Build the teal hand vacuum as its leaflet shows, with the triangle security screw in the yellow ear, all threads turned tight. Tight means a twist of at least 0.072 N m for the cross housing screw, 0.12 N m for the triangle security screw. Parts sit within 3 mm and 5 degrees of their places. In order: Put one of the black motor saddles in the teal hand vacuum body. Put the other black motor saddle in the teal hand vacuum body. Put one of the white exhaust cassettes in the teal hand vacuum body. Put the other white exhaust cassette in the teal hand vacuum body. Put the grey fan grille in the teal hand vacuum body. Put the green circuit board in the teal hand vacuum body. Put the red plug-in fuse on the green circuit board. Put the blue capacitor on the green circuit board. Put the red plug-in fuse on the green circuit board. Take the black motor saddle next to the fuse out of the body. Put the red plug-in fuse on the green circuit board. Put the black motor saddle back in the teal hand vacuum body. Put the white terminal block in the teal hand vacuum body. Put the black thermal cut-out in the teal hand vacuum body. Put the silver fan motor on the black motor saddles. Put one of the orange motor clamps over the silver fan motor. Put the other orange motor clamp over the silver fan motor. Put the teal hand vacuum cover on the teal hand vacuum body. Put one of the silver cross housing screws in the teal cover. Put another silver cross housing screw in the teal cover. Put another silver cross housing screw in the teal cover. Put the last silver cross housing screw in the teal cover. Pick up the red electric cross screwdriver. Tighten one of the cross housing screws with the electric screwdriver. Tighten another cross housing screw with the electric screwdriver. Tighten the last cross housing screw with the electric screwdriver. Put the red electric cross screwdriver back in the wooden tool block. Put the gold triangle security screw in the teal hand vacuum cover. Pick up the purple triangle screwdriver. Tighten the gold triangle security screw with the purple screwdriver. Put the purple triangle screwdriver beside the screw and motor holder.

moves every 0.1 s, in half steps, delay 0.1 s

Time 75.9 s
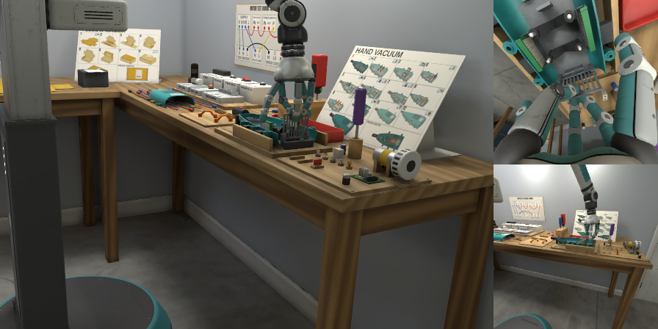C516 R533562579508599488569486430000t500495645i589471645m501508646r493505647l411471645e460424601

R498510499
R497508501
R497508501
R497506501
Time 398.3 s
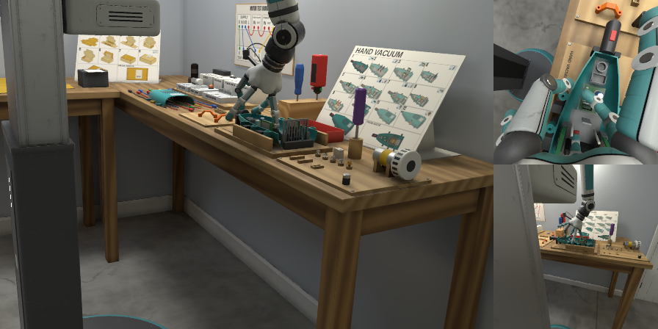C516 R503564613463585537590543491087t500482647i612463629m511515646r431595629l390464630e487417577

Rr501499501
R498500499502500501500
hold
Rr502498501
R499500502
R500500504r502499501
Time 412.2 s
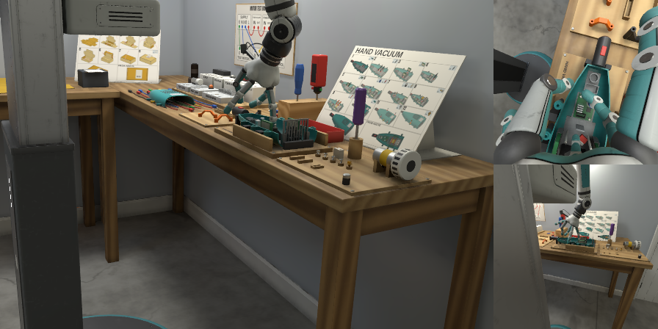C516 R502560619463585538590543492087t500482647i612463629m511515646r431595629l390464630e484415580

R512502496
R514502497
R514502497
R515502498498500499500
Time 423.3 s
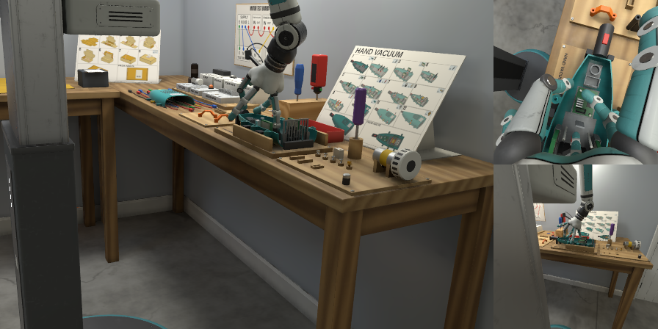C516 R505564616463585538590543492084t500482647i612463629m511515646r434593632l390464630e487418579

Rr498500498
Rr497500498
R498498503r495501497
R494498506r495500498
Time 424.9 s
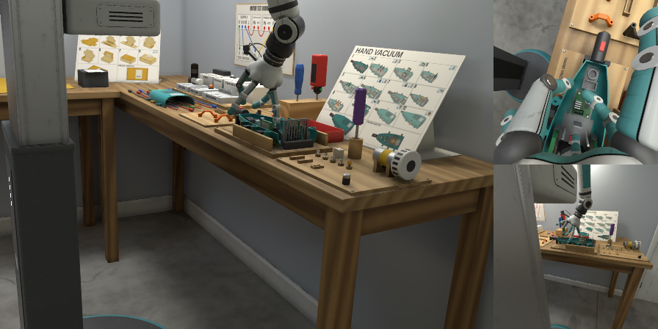C516 R504558618463586536591541495087t500482647i612463629m511515646r431595629l390464630e483414579

R501464475496468488500
R504466467495458485500
R505470461493452484500
R506474459492448486500
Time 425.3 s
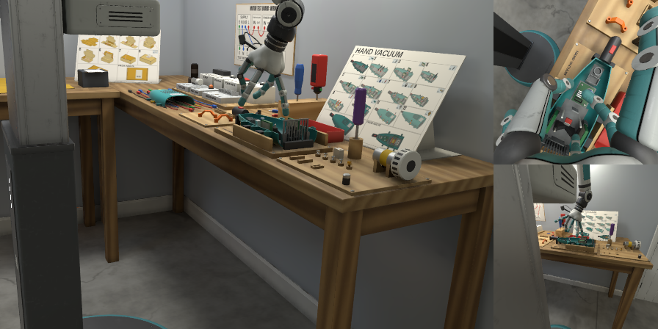C516 R505551611464591522593531521087t500482647i612463629m511515646r431595629l390464630e478407578

R507478458490444489500
R507482458491442492500
R506486459491442495500
R506488459490442496500
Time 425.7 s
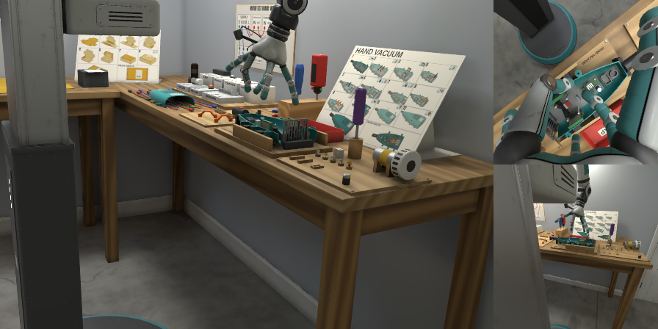C516 R507548602466594501578528557087t500482647i612463629m511515646r431595629l390464630e475405579

R506490459488442500500
R505494458488444504500
R506496457489444507500
R508500456489444510500
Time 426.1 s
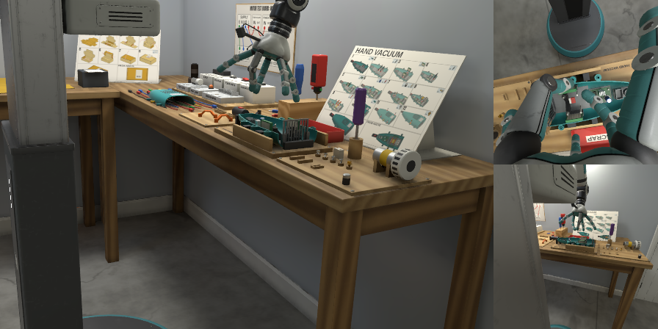C516 R508546592468592479546535582087t500482647i612463629m511515646r431595629l390464630e474405581

R507502458488446512500
R506508459489448514500
R505514461489452514500
R505522465491458515500
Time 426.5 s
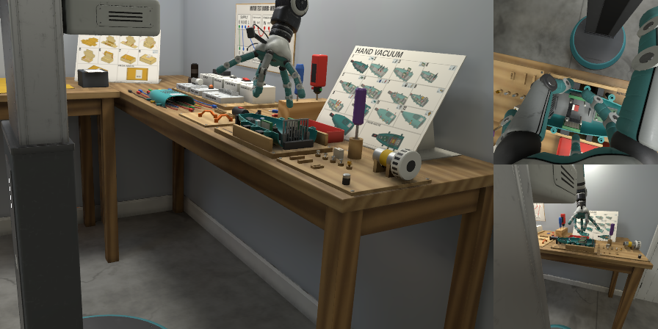C516 R510548583471587460508544589087t500482647i612463629m511515646r431595629l390464630e477409584

R503526472491464515500
R502528478492470514500
R499526486493476512500
R500524493495480509500
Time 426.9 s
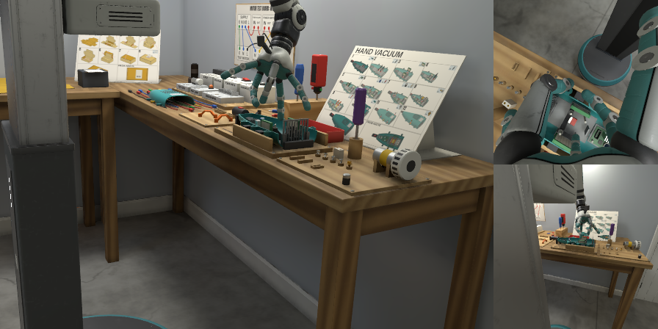C516 R511554578472581448482549585087t500482647i612463629m511515646r431595629l390464630e481416587

R498520496496486507500
R499510497
R499502497500498500500
hold
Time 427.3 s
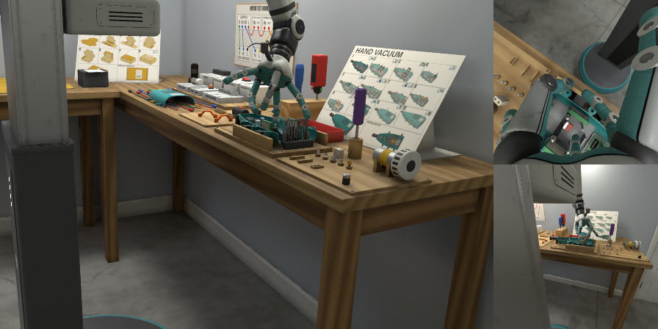C516 R511557578473579444474550583087t500482647i612463629m511515646r431595629l390464630e483419589

hold
R499504497
R500510496
R501512494
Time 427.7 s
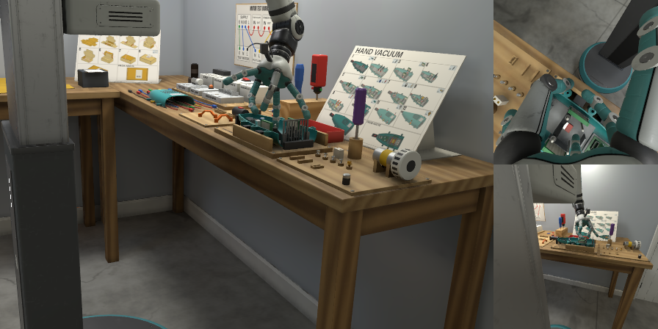C516 R511558577474579444474550583087t500482647i612463629m511515646r431595629l390464630e483420589

R500514493
R499514494
R500514496
R504510490
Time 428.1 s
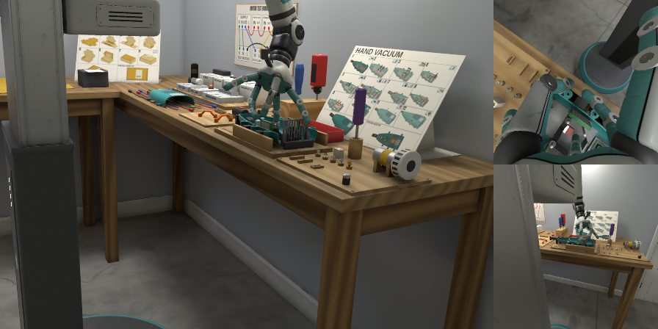C516 R512561577474579444474550583087t500482647i612463629m511515646r431595629l390464630e485422589

R506504487
R504500490
Rr500498501
Rr499496502
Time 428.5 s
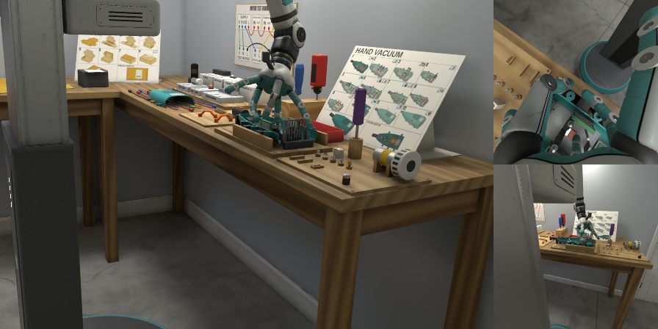C516 R512562575474579445474549583087t500482647i612463629m511515646r432596629l390464630e485422589

Rr498495502
R500498496r497494502
R500496496r497494502
hold
R499496494r498496501
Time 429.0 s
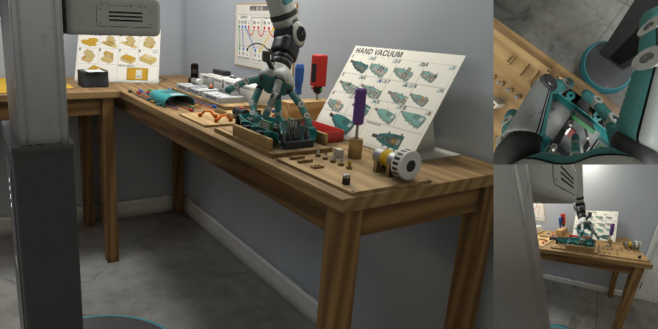C516 R512561575474579445474549583086t500482647i612463629m511515646r430593630l390464630e485422588

R499496494r499499500
R500496496r500502499
R501494494r501504498
Rr503505498
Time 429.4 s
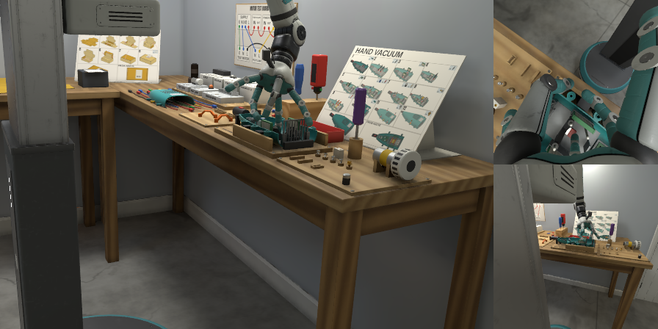C516 R513561575474579445474549583087t500482647i612463629m511515646r430594629l390464630e485421588

R499496494r502503499
R499496497r500501500
Rr498499500
hold
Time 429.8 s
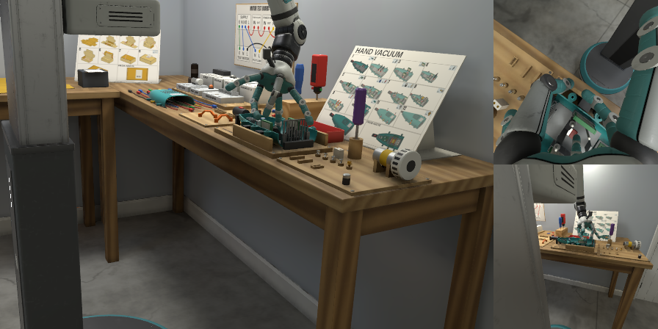C516 R513560574474579444474550583087t500482647i612463629m511515646r431596629l390464630e485421588

hold
R496498502
R494498506
R494500506
R494500506
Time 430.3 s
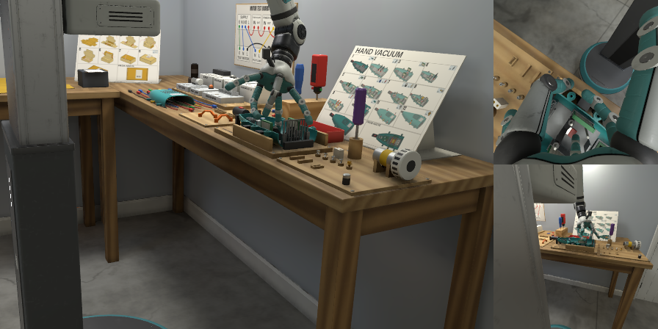C516 R512560576474579444474550583087t500482647i612463629m511515646r431595629l390464630e485421589

R495506504
R496510502
R498510499
hold
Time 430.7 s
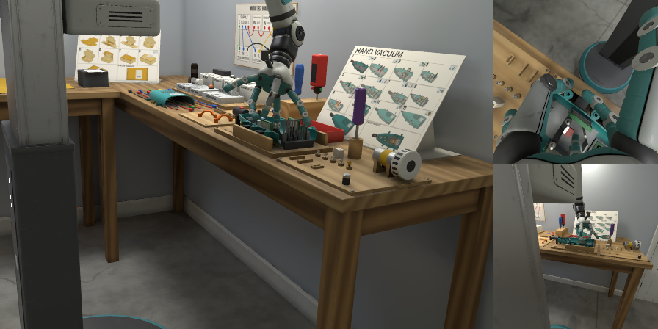C516 R512562577474579444474550583087t500482647i612463629m511515646r431595629l390464630e485423590

R499500497
R499500497r500499500
R499500497
Rr501499501
Rr501499501
Rr501500500
Rr500501500
